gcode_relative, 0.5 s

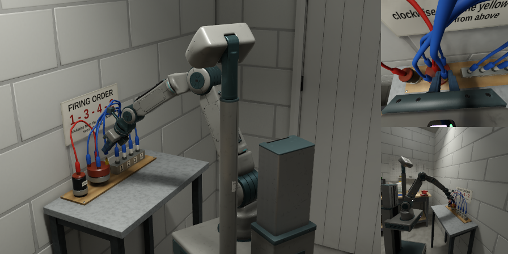R 617 271 161, 56 33 -76, 51 -86 0, 17. Base. Camera -1043 820 850, 82 -47 -33, -50 -87 -2

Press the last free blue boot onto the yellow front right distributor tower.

G91 G1 X-1.7 Y-0.4 Z-14.2 A0.5 B-2.3 C0.1 S0.0
